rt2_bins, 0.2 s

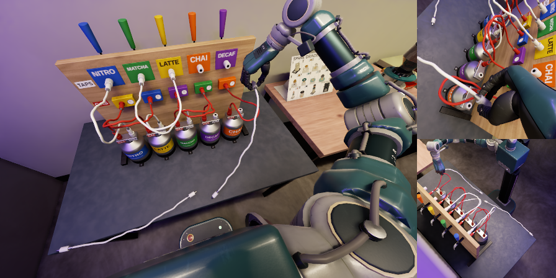R 516 -319 400, 10 -27 -96, 19 95 -25, 12, tips 15 33 124, 24 60 126, 7 60 125, -10 43 56, -22 42 51. Base. Head -16 56. Camera 122 -25 721, 53 -15 -83, -28 -96 0

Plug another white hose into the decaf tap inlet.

0 155 146 126 119 130 148 255 128 130 127 128 127 128 128 127 128 128 128 128 128 128 128 128 128 128 128 128
